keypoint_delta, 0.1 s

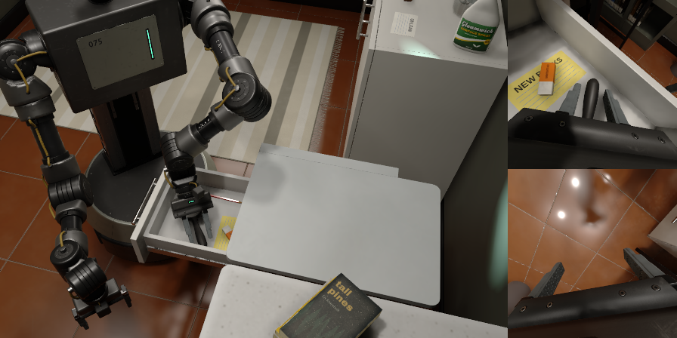R -394 1239 511, 0 100 0, 86 0 51, 110. L -149 1156 701, 25 69 -67, -94 0 -35, 42. Camera 1708, 0 77 63, 100 0 0

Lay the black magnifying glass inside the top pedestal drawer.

R500500500 L501467500
